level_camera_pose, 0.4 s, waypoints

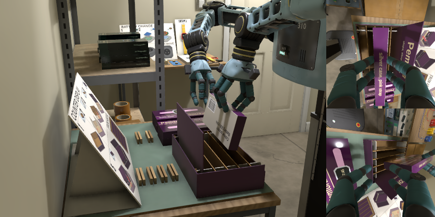R 130 342 1056, 8 78 -62, 21 -62 -76, 37, tips 19 -27 131, 19 27 131, -19 27 131, -19 -27 131. L 180 307 870, -21 98 -5, -95 -22 -21, 21, tips 19 18 130, 19 -19 131, -19 -19 130, -19 18 130. Base. Camera 525, -1 34 94, 100 2 0
R532586514508578438521438424037t500500500i500500500m500500500r500500500 L545577468479598495405478479021t500500500i500500500m500500500r500500500 B500500500

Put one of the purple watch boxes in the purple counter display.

R532586514508578438522438424037r500499501 L545588468476597495405476478006t500478490i500536479m500535479r500466480
